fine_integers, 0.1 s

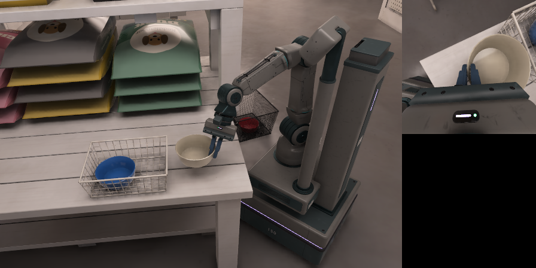R 172 457 674, -1 45 -89, 91 37 18, 7. Camera -380 1130 1441, 53 -59 -61, -76 -65 -4
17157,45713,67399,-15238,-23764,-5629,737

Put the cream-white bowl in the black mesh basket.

16611,42331,68332,-14640,-23799,-5910,0
